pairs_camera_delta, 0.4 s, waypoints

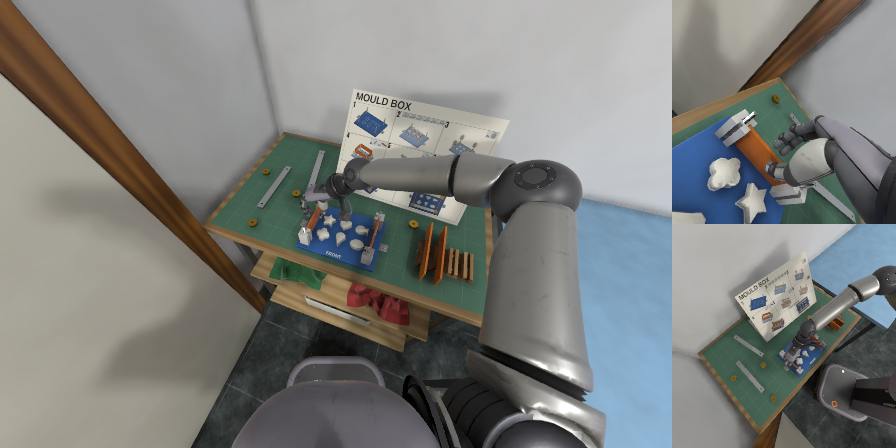R -61 -30 638, -9 57 82, -95 -30 10, 18, tips 13 24 105, 20 55 106, 5 55 105, -8 34 55. Base. Head 0 54. Camera 1350, 0 -58 -81

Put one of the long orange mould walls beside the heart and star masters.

position x=+154 y=+26 z=-49 rotation rx=-0.1 ry=-0.3 rz=+1.7 grip=+1 thumb thumb_x=+0 thumb_y=-1 thumb_z=+0 index index_x=+0 index_y=+0 index_z=+0 middle middle_x=+0 middle_y=+0 middle_z=+0 ring ring_x=+0 ring_y=+0 ring_z=-1 | base forward=+0 left=+0 turn_left=+0.0
